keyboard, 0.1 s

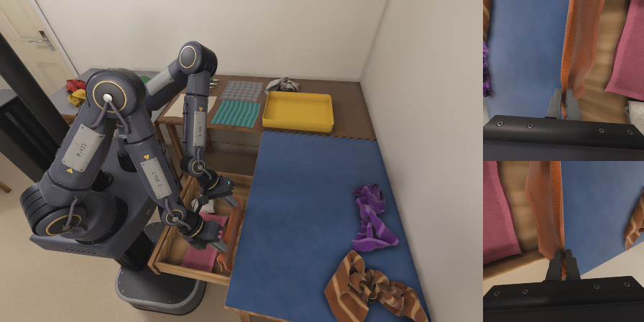R -96 713 305, 51 85 -11, 84 -52 -17, 6. L -63 713 468, 51 85 -10, -84 52 17, 7. Base. Camera 1589, -3 72 69, 100 5 0

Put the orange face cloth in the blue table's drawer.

R> a1 f9 L> a1 f9
